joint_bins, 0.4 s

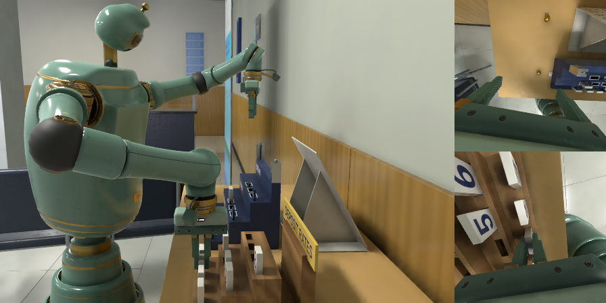R joints 82 69 -93 116 -131 90 -77, 418 -327 49, 1 1 -100, -98 -18 -1, 11. L joints 115 61 -83 98 156 -141 94, 477 352 323, 0 0 -100, 0 -100 0, 110. Torso joints 281. Base. Camera 580 -1152 441, -13 98 -17, 99 13 1

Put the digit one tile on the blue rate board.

135 131 131 133 130 137 125 0 128 128 128 128 128 128 128 255 128 128 128 128
